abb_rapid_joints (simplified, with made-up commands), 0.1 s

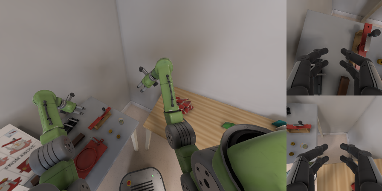R joints 0 -10 94 45 62 -123 94, 601 -117 295, 47 33 -82, 70 -71 12, 29, tips 18 -23 146, 18 23 146, -18 23 147, -18 -23 146. L joints 25 9 78 15 53 -110 72, 612 363 134, 30 -20 -93, -50 -87 2, 31, tips 19 24 147, 18 -23 146, -18 -23 147, -18 23 147. Torso joints 747. Base. Camera 112 -16 743, 66 -15 -74, -22 -98 0
T_ROB_R: MoveAbsJ [0.3,-9.8,93.9,45.4,62.3,-123.2,94.3], v10, fine, tool0;
T_ROB_R: g_MoveTo 29.5;
T_ROB_R: Set_thumb [18.2,-22.7,146.3];
T_ROB_R: Set_index [18.4,22.8,146.4];
T_ROB_R: Set_middle [-18.4,22.8,146.8];
T_ROB_R: Set_ring [-18.4,-22.9,146.5];
T_ROB_L: MoveAbsJ [25.2,8.5,78.2,15.0,53.1,-109.6,72.2], v10, fine, tool0;
T_ROB_L: g_MoveTo 30.6;
T_ROB_L: Set_thumb [18.5,23.6,146.6];
T_ROB_L: Set_index [18.4,-22.9,146.4];
T_ROB_L: Set_middle [-18.4,-23.4,146.5];
T_ROB_L: Set_ring [-18.4,23.2,146.7];
Set_torso [747.4];
Set_base [0.0,0.0,0.0];

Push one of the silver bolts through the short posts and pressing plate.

T_ROB_R: MoveAbsJ [0.3,-10.1,94.7,44.6,62.0,-122.8,94.0], v40, fine, tool0;
T_ROB_R: Set_index [18.4,22.9,146.4];
T_ROB_R: Set_middle [-18.4,22.7,146.8];
T_ROB_R: Set_ring [-18.4,-23.4,147.0];
T_ROB_L: MoveAbsJ [28.5,12.4,74.6,12.5,51.8,-109.0,87.8], v300, fine, tool0;
T_ROB_L: g_MoveTo 30.8;
T_ROB_L: Set_thumb [18.5,23.1,147.1];
T_ROB_L: Set_index [18.4,-23.1,146.5];
T_ROB_L: Set_middle [-18.4,-23.9,146.6];
T_ROB_L: Set_ring [-18.4,23.8,147.0];
